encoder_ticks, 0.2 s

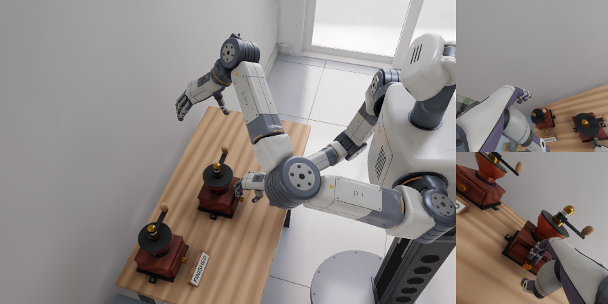R joints 8 13 -40 110 -27 -79 57, 505 -103 62, 22 -7 -97, 94 -26 24, 38, tips 15 19 124, 24 74 125, 6 71 124, -10 40 66, -21 39 59. L joints 111 5 -74 68 70 -98 60, 607 -48 546, 0 0 -100, -100 0 0, 96, tips 15 12 123, 21 -106 124, 4 -106 125, -13 -107 122, -28 -104 102. Torso joints 779. Base. Camera 444 772 1333, 9 -65 -76, -100 -7 -6
2139,2194,1597,3297,1741,1144,2693,38,15,19,124,24,74,125,6,71,124,-10,40,66,-21,39,59,3312,2101,1211,2827,2840,938,2732,96,15,12,123,21,-106,124,4,-106,125,-13,-107,122,-28,-104,102,779,0,0,2048

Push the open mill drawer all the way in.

2130,2194,1594,3321,1736,1128,2687,44,15,17,124,23,77,125,6,81,125,-10,40,65,-22,39,59,3312,2102,1211,2828,2840,937,2733,96,15,12,123,21,-106,124,4,-106,125,-13,-107,122,-28,-104,102,779,0,0,2048
